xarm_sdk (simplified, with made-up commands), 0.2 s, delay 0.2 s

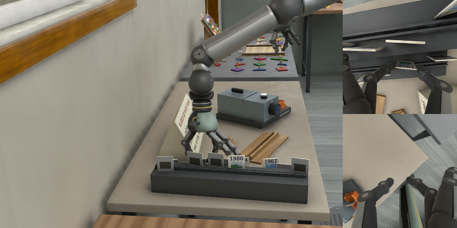R 350 -411 192, 0 0 -100, -72 -70 0, 27, tips 0 -23 145, 23 99 132, 0 21 147, -23 103 129. L 606 548 66, -2 18 -98, 96 -27 -7, 44, tips 0 46 145, 23 -103 128, 0 -16 146, -23 -103 128. Base. Camera 428 1895 702, 19 -92 -34, -98 -18 -6
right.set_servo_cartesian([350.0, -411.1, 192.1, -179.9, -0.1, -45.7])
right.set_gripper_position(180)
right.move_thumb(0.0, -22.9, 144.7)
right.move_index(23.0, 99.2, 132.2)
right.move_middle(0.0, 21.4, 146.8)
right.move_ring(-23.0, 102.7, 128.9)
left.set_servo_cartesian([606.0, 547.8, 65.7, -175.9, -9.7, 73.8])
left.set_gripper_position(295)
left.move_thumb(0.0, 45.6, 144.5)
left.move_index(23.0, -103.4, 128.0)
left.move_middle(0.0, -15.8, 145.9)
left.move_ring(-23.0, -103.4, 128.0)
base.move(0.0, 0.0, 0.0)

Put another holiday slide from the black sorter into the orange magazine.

right.set_servo_cartesian([349.8, -410.9, 192.2, -179.8, -0.1, -45.7])
right.set_gripper_position(183)
right.move_thumb(0.0, -23.0, 144.6)
right.move_index(23.0, 101.8, 129.8)
right.move_middle(0.0, 21.3, 146.8)
left.set_servo_cartesian([604.3, 546.5, 137.0, -175.9, -9.7, 74.0])
left.set_gripper_position(195)
left.move_thumb(0.0, 39.2, 144.4)
left.move_index(23.0, -103.9, 127.9)
left.move_middle(0.0, -8.9, 143.5)
left.move_ring(-23.0, -103.5, 127.9)
base.move(-0.1, -0.1, 0.0)
